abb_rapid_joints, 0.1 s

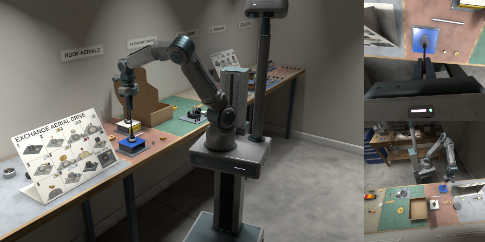R joints 32 29 -64 101 29 68 168, 143 -467 1091, 0 0 -100, -100 5 0, 6. Torso joints 543. Base. Camera 1414 423 1637, -84 -39 -38, -42 91 -2
MoveAbsJ [32.3,29.4,-64.3,101.2,28.9,67.7,168.0], vmax, fine, tool0;
g_MoveTo 6.4;
Set_torso [542.8];
Set_base [0.0,0.0,0.0];

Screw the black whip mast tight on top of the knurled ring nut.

MoveAbsJ [32.1,29.2,-64.4,101.3,28.7,67.7,168.1], vmax, fine, tool0;
g_MoveTo 30.3;
